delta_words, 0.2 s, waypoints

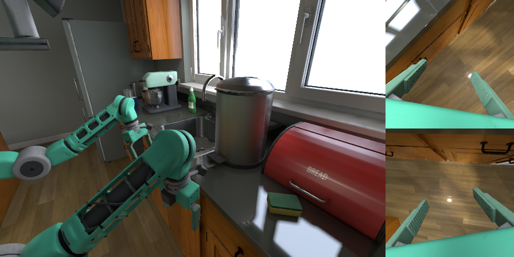R -52 432 384, -1 99 15, 77 10 -63, 104. L -246 432 731, 24 97 -4, -40 6 -92, 104. Base. Camera 491, -1 39 92, 100 3 0

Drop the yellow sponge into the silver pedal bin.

R left 1 near 1 tipaway 0 L left 1 tipaway 0 B503496519
